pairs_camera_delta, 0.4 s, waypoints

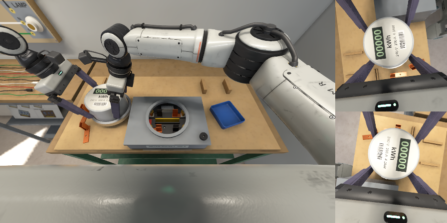R -203 -41 483, -32 52 80, -1 -84 54, 128. L -313 -41 481, 32 50 80, 1 84 -54, 128. Base. Head 0 57. Camera 475, 0 -54 -84

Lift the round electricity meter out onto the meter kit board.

R: position x=-8 y=+2 z=+1 rotation rx=+0.2 ry=-1.3 rz=+1.3 | L: position x=+9 y=+3 z=+3 rotation rx=-0.1 ry=+1.5 rz=-0.4 | base forward=+0 left=+0 turn_left=+0.0 | head pan=+0.0 tilt=-0.1
